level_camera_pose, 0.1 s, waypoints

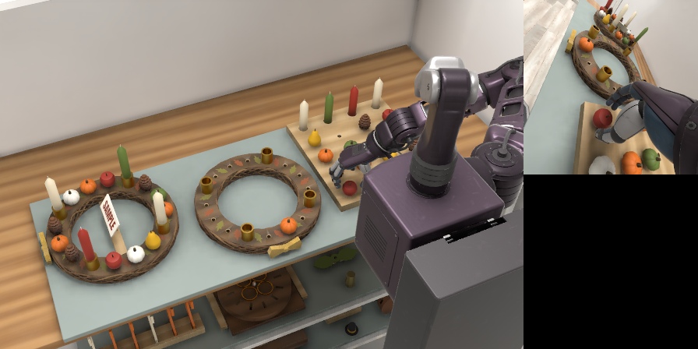R 194 1143 1071, 0 100 0, -99 0 11, 43, tips 12 12 105, 20 67 105, 6 67 105, -8 34 56, -18 33 50. Base. Camera 2074, -1 72 69, 100 1 0
R549786518500600500401500511043t500500500i500500500m500500500r500500500l500500500 B500500500

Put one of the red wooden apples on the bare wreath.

R549788518500600500401500511043i500501500m500501500
